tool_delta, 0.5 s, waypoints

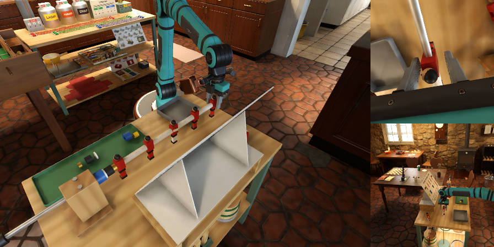R 126 546 748, 0 100 0, 70 0 -71, 44. Base. Camera 672, 0 66 75, 100 0 0

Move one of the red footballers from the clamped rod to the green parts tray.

R499498500500500500468 B500500500
